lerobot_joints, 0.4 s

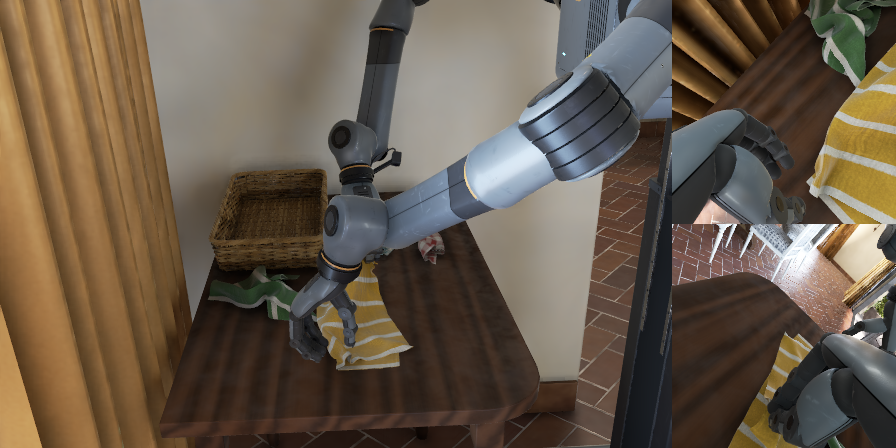R joints 85 46 -136 94 13 21 46, 457 -82 83, 1 0 -100, -15 99 0, 0, tips 16 35 123, 23 44 123, 6 47 125, -13 47 121. L joints 54 55 -90 96 48 -42 59, 538 167 61, -30 2 -95, -92 24 30, 29, tips 17 -24 124, 26 -70 124, 6 -70 125, -15 -70 121. Torso joints 763. Base. Camera 537 1063 648, -1 -92 -40, -100 3 -4
{"right_j1.pos": 84.6, "right_j2.pos": 45.6, "right_j3.pos": -135.6, "right_j4.pos": 93.5, "right_j5.pos": 13.2, "right_j6.pos": 20.9, "right_j7.pos": 46.0, "right_grip.pos": 0, "right_thumb_x.pos": 15.9, "right_thumb_y.pos": 34.8, "right_thumb_z.pos": 122.6, "right_index_x.pos": 23.2, "right_index_y.pos": 43.8, "right_index_z.pos": 122.5, "right_middle_x.pos": 5.6, "right_middle_y.pos": 47.4, "right_middle_z.pos": 124.7, "right_ring_x.pos": -12.6, "right_ring_y.pos": 47.2, "right_ring_z.pos": 121.2, "left_j1.pos": 53.5, "left_j2.pos": 55.0, "left_j3.pos": -90.4, "left_j4.pos": 96.4, "left_j5.pos": 48.0, "left_j6.pos": -41.9, "left_j7.pos": 59.0, "left_grip.pos": 31, "left_thumb_x.pos": 16.9, "left_thumb_y.pos": -23.8, "left_thumb_z.pos": 123.5, "left_index_x.pos": 25.6, "left_index_y.pos": -69.8, "left_index_z.pos": 124.4, "left_middle_x.pos": 5.6, "left_middle_y.pos": -69.7, "left_middle_z.pos": 124.8, "left_ring_x.pos": -14.6, "left_ring_y.pos": -70.0, "left_ring_z.pos": 120.9, "t1.pos": 763.1, "forward.pos": 0.0, "left.pos": 0.0, "turn_left.pos": 0.0}

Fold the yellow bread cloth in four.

{"right_j1.pos": 84.1, "right_j2.pos": 45.3, "right_j3.pos": -135.4, "right_j4.pos": 93.0, "right_j5.pos": 13.3, "right_j6.pos": 20.9, "right_j7.pos": 45.8, "right_grip.pos": 0, "right_thumb_x.pos": 18.3, "right_thumb_y.pos": 51.1, "right_thumb_z.pos": 117.0, "right_index_x.pos": 22.3, "right_index_y.pos": 35.8, "right_index_z.pos": 119.0, "right_middle_x.pos": 5.6, "right_middle_y.pos": 41.3, "right_middle_z.pos": 121.6, "right_ring_x.pos": -12.7, "right_ring_y.pos": 47.9, "right_ring_z.pos": 121.2, "left_j1.pos": 52.0, "left_j2.pos": 60.6, "left_j3.pos": -91.7, "left_j4.pos": 102.9, "left_j5.pos": 45.4, "left_j6.pos": -32.9, "left_j7.pos": 48.9, "left_grip.pos": 31, "left_thumb_x.pos": 17.2, "left_thumb_y.pos": -23.5, "left_thumb_z.pos": 123.8, "left_index_x.pos": 26.0, "left_index_y.pos": -69.8, "left_index_z.pos": 124.4, "left_middle_x.pos": 5.6, "left_middle_y.pos": -70.2, "left_middle_z.pos": 124.9, "left_ring_x.pos": -14.7, "left_ring_y.pos": -70.1, "left_ring_z.pos": 120.8, "t1.pos": 763.0, "forward.pos": -0.1, "left.pos": 0.0, "turn_left.pos": 0.0}
